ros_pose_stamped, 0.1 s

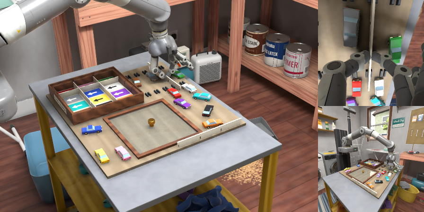R 813 123 42, 11 0 -99, 99 -1 11, 0, tips 0 -12 175, 30 107 170, 0 8 177, -30 107 170. Base. Camera -33 -1313 914, 42 74 -52, 86 -51 -4
pose: {position: {x: 0.8127, y: 0.1228, z: 0.0416}, orientation: {x: 0.708, y: 0.704, z: 0.039, w: 0.037}}
gripper: {position: 0.0000}
thumb: {thumb_x: 0.0000, thumb_y: -0.0124, thumb_z: 0.1746}
index: {index_x: 0.0303, index_y: 0.1068, index_z: 0.1704}
middle: {middle_x: 0.0000, middle_y: 0.0084, middle_z: 0.1772}
ring: {ring_x: -0.0303, ring_y: 0.1072, ring_z: 0.1699}
base: {forward: 0.0000, left: 0.0000, turn_left: 0.000}

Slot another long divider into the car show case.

pose: {position: {x: 0.8126, y: 0.1232, z: 0.0497}, orientation: {x: 0.708, y: 0.704, z: 0.039, w: 0.037}}
thumb: {thumb_x: 0.0000, thumb_y: 0.0034, thumb_z: 0.1665}
index: {index_x: 0.0303, index_y: 0.0998, index_z: 0.1744}
middle: {middle_x: 0.0000, middle_y: -0.0169, middle_z: 0.1629}
ring: {ring_x: -0.0303, ring_y: 0.0992, ring_z: 0.1749}
base: {forward: 0.0002, left: 0.0000, turn_left: 0.000}
